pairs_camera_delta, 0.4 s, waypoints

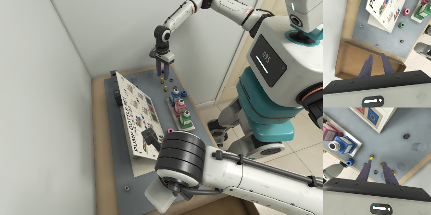R 6 -193 931, 1 60 80, -73 -54 42, 43. L 31 223 424, 2 59 81, 68 -60 42, 33. Base. Camera 754, -1 -59 -81

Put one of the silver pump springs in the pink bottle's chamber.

L: position x=+3 y=+98 z=+135 rotation rx=+0.1 ry=+0.0 rz=+0.0 | base forward=+0 left=+0 turn_left=+0.0
